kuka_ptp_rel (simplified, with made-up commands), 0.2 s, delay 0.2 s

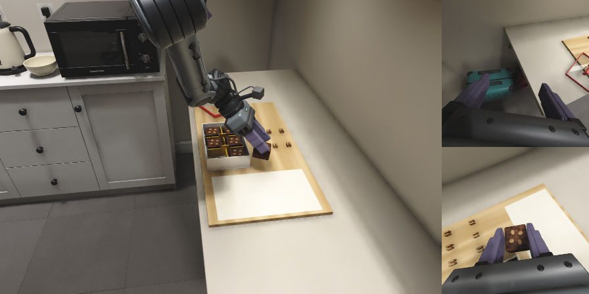R joints 4 67 -73 108 35 -61 -93, 326 -446 113, 51 -44 -74, -60 -80 6, 43. L joints 21 66 -43 84 -36 14 -136, 524 385 221, 49 -54 -68, -74 -67 0, 94. Torso joints 652. Base. Camera -89 -1013 626, 36 71 -61, 89 -45 0

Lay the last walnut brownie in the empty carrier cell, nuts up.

R: PTP_REL {A1 -3.08, A2 -2.25, A3 -4.43, A4 0.49, A5 10.09, A6 7.20, A7 -9.04}
R: GRIP(42.7)
L: PTP_REL {A1 -0.06, A2 0.03, A3 0.00, A4 0.04, A5 0.03, A6 0.00, A7 0.02}
